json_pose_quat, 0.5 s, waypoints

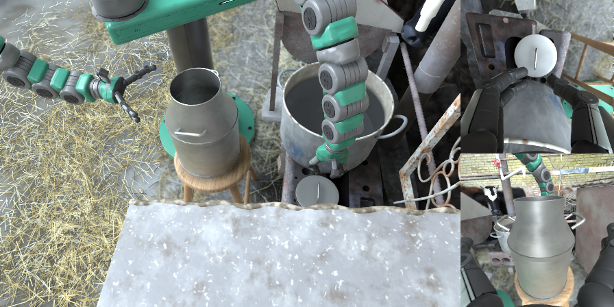R 365 -236 760, 52 85 0, 85 -52 0, 126, tips 0 -102 126, 12 102 129, -12 102 129. L 735 193 519, 0 0 -100, -53 -85 0, 30, tips 0 24 146, 12 -23 147, -12 -23 147. Camera 1099 -249 1435, -52 17 -84, 41 91 -7
{"right": {"position": [0.365, -0.236, 0.760], "rotation": [0.346, -0.616, -0.346, -0.617], "gripper": 0.126, "thumb": [0.000, -0.102, 0.126], "index": [0.012, 0.102, 0.129], "middle": [-0.012, 0.102, 0.129]}, "left": {"position": [0.735, 0.193, 0.519], "rotation": [0.000, -0.962, 0.273, -0.001], "gripper": 0.030, "thumb": [0.000, 0.024, 0.146], "index": [0.012, -0.023, 0.147], "middle": [-0.012, -0.023, 0.147]}}

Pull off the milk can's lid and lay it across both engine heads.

{"done": true}
